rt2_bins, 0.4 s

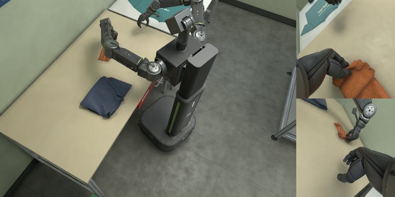R 535 -153 915, 0 1 -100, 44 90 0, 38, tips 13 14 104, 18 65 105, 3 64 105, -10 65 102, -24 67 92. L 609 96 848, -15 28 -95, -26 91 31, 2, tips 13 -28 105, 19 -43 106, 1 -42 106, -11 -39 103, -23 -39 92. Base. Camera -481 847 2158, 35 -39 -86, -69 -72 5

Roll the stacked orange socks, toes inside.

0 128 128 128 128 128 128 136 128 128 128 128 128 128 128 128 128 128 128 128 128 128 128 127 133 137 110 123 130 255 128 128 128 128 128 128 128 128 128 128 128 128 128 128 128 128 128 128
